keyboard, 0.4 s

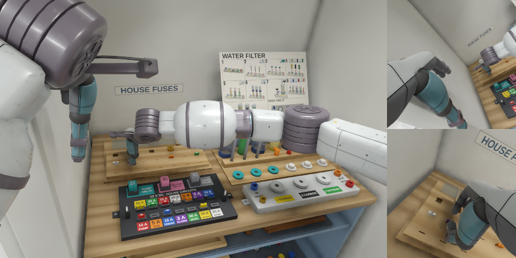R -192 610 768, -15 99 0, -27 -4 96, 9, tips 24 38 134, 26 79 136, 9 54 93. L -191 240 400, -19 96 18, 34 24 -91, 119, tips 22 14 152, 30 -130 154, 6 -130 154. Base. Camera 650, 4 52 85, 100 -7 0

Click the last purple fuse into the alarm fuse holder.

R> f1 index 1 -1 0
